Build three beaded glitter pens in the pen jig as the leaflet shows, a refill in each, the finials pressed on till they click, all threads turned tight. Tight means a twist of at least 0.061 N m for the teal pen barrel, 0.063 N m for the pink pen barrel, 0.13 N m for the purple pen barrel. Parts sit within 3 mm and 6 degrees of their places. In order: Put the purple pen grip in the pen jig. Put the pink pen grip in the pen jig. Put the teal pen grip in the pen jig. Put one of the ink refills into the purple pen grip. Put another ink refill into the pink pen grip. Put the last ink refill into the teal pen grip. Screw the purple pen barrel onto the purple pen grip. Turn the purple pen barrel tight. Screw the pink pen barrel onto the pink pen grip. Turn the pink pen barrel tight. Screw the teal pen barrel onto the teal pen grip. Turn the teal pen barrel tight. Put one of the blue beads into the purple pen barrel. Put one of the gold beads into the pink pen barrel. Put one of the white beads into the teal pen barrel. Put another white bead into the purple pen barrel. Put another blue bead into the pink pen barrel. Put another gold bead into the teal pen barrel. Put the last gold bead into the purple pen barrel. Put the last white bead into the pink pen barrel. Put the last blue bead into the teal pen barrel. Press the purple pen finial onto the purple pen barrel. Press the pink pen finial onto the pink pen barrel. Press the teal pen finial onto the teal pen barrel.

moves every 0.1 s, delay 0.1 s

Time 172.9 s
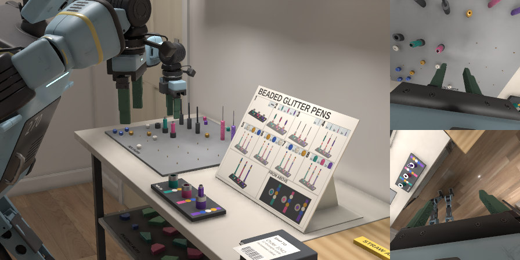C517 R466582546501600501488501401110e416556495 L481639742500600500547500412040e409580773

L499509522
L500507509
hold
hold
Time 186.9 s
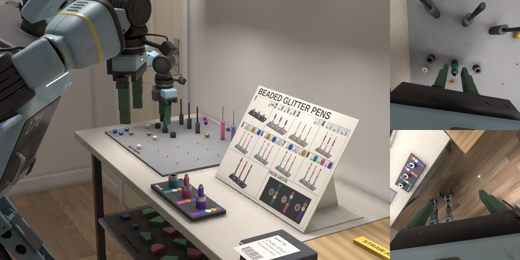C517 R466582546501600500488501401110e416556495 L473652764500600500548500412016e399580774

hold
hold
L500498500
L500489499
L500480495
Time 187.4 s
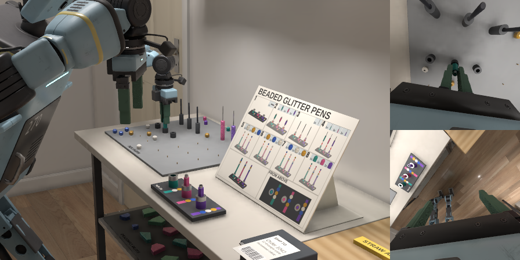C517 R466582546501600500488501401110e416556495 L473652764500600500548500412013e398580774

L502482477
L503490458
L505495448
L505496446
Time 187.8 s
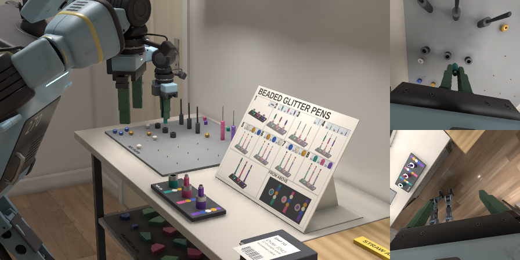C517 R466582546501600500488501401110e416556495 L474645752500600500548500412013e402579774

L505497446499501500500
L504497446
L504497446
L505497446e537500491
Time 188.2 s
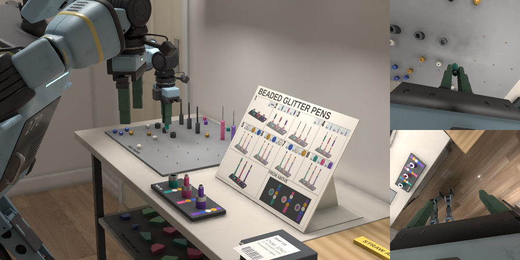C517 R466582546501600500488501401110e416556495 L476644729500600500547500412013e414581771

L505497446
L505496446
L504498446
L505497446
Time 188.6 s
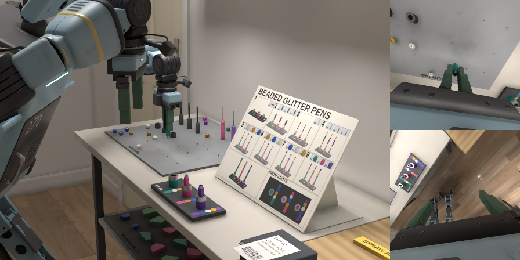C517 R466582546501600500488501401110e416556495 L478643706500600500547500412013e432581764

L505497446e544499472
L505497446e543498468
L505497446e541499465
L504497446e539499462
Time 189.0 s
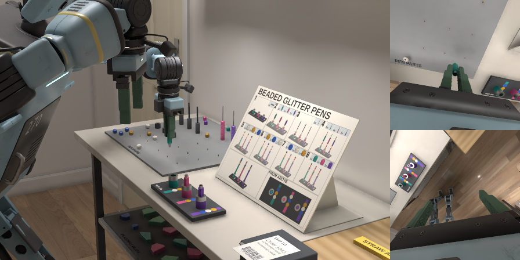C517 R466582546501600500488501401110e415556495 L480641683500600500547500412013e451580751

L504497447
L504496447499501500500
L505496446
L505497446
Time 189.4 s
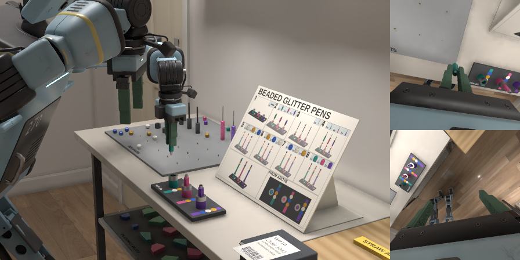C517 R466582546501600500488501401110e416556495 L482640660500600500547500412013e465581732

L505497447e523497450
L504498450
L503503461
L502509475
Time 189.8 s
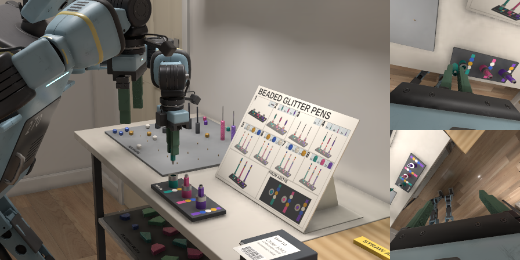C517 R466582546501600500488501401110e416556495 L484639638500600500547500412013e473581713

L501507489
hold
L500500500
hold
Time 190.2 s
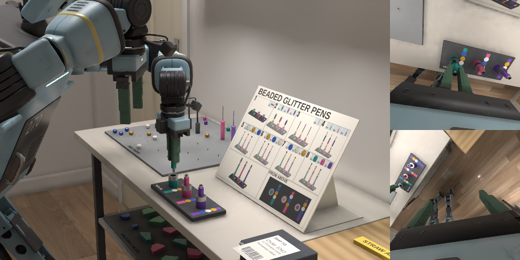C517 R466582546501600500488501401110e416556495 L485641634500600500547500412013e474582710

hold
L500502501
L499505501
L499506501
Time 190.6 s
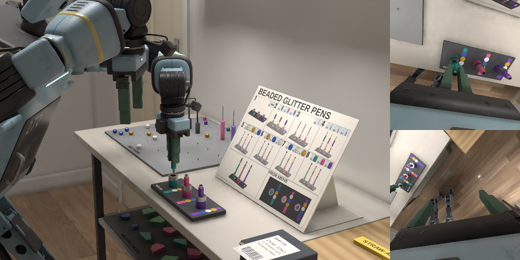C517 R466582546501600500488501401110e416556495 L484642634500600500547499412013e474582710

L499506501
L499506500
L500506500
L500505500
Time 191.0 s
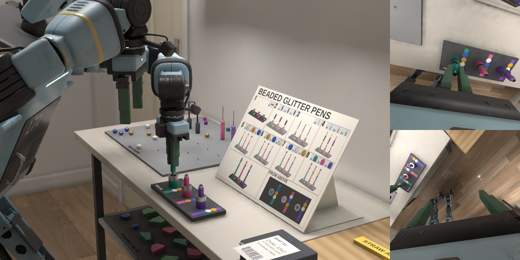C517 R466582546501600500488501401110e416556495 L484645634500600499547499412013e474584710

L500506500
L500506500
L500506500
L500506500
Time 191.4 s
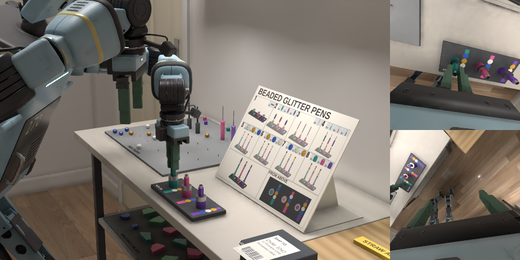C517 R466582546501600500488501401110e416556495 L484647634500600500547500412013e474585710

L500506500
L500506500
L500505500
L500504500
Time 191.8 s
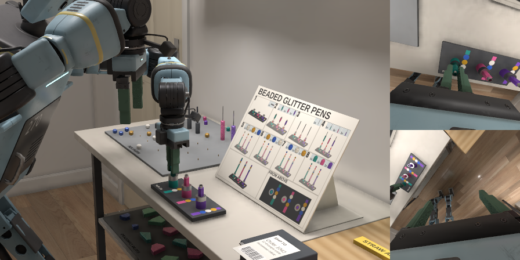C517 R466582546501600500488501401110e416556495 L484650634500600499547499412013e474587710

hold
hold
L500501500500500500512
hold
hold
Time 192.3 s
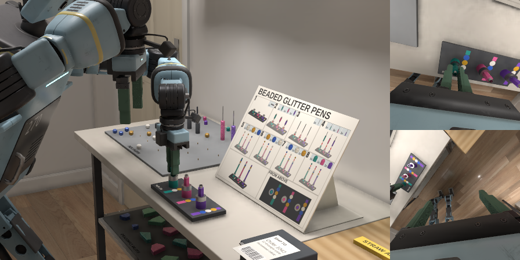C517 R466582546501600500488501401110e416556495 L484650634500600500547499412024e474587710

hold
L500498500
L500488500e501489499
L501478504e500485503
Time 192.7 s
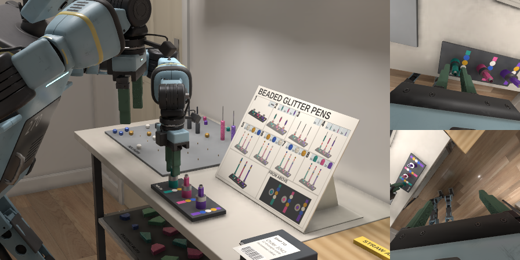C517 R466582546501600500488501401110e416556495 L484649634500600500547500412025e474585710

L503476519e496486517
L505482537
L507488549
L508493553
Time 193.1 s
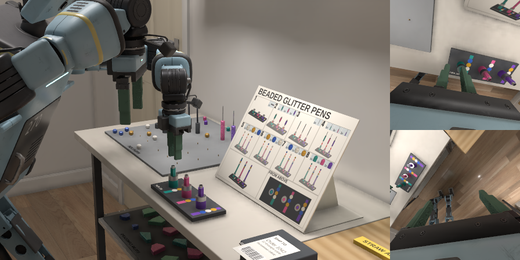C517 R466582546501600501488501401110e416556495 L486641648500600499547499412025e470581723

L508495553
L508495553e475494542
L508495553
L508495553501500500500
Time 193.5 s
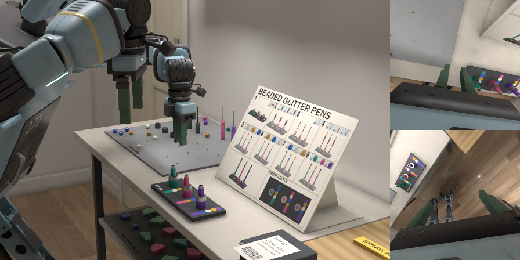C517 R466582546501600501488501401110e415556494 L489638670500600499547499412025e459579741

L508496554
L508495554
L508495554
L508495553e471496524
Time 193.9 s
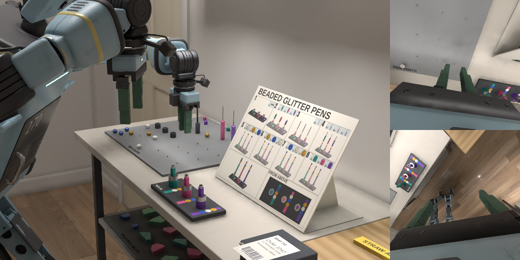C517 R466582546501600501488501401110e415556494 L493636693500600500547500412025e446579755

L508495553e472495521
L508495553
L508495553
L508495554
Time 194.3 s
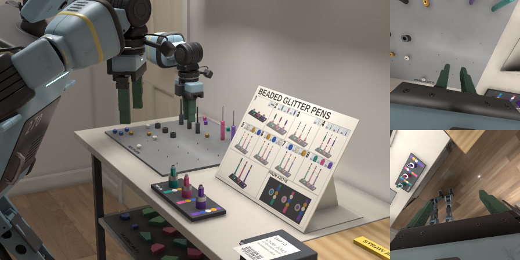C517 R466582546501600501488501401110e415556495 L496634716500600499547499412025e435578763

L508495554
L508495553
L508495553
L507495553
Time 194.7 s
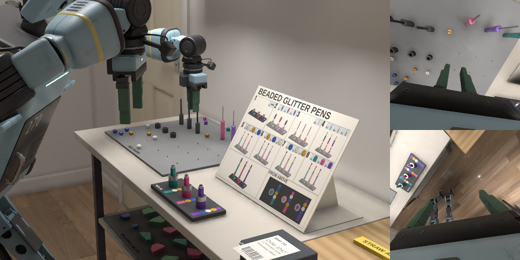C517 R466582546501600501488501401110e415556495 L499632739500600499547500412025e427579767

L508495553
L507497550
L506503538e499496501
L504508524e499497500
